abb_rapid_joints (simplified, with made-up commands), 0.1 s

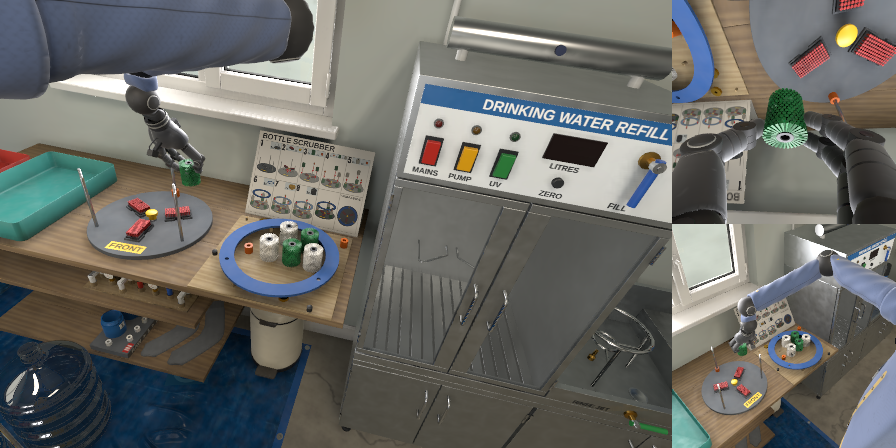R joints 88 34 -106 97 -70 -32 83, 881 -209 216, 44 -17 -88, 36 93 -1, 46, tips 0 -34 176, 15 34 178, -15 35 178. Torso joints 899. Base. Camera -155 -596 760, 82 -8 -57, -1 -99 11
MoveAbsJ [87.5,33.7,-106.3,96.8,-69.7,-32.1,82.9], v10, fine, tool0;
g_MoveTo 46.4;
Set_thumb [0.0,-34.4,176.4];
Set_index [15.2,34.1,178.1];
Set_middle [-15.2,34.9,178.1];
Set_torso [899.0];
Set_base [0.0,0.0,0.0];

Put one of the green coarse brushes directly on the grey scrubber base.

MoveAbsJ [88.5,30.0,-105.7,97.6,-72.5,-32.1,86.1], v400, fine, tool0;
g_MoveTo 31.8;
Set_thumb [0.0,-19.4,171.9];
Set_index [15.2,22.3,175.2];
Set_middle [-15.2,21.9,175.2];
